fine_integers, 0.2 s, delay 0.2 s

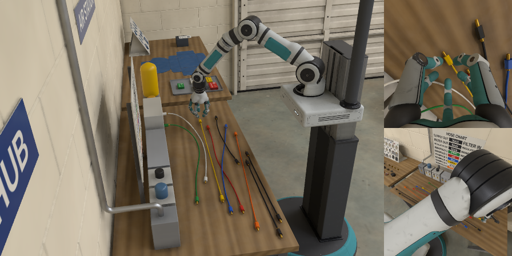R 553 -368 68, 1 -13 -99, -6 99 -13, 44, tips 0 -30 147, 29 -9 147, 17 24 147, -18 24 146, -28 -9 146. Base. Camera 804 1659 1118, -9 -87 -49, -99 13 -5
55307,-36785,6814,-921,31297,-1971,4418,0,-3026,14652,2864,-944,14656,1737,2436,14653,-1768,2434,14634,-2848,-932,14646,0,0,0

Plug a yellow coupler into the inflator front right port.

55175,-36475,2819,-186,31380,-1943,4403,0,-3077,14652,2834,-937,14645,1726,2436,14657,-1753,2404,14622,-2815,-935,14633,-5,2,-1
